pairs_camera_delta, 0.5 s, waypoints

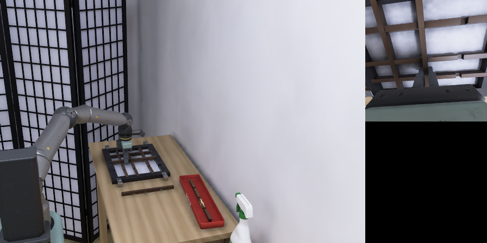R -294 199 2013, -4 92 38, 31 38 -87, 11. Camera 938, 3 -93 -36

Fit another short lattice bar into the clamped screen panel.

position x=-1 y=+8 z=+3 rotation rx=-1.9 ry=+0.2 rz=-0.7 grip=-11
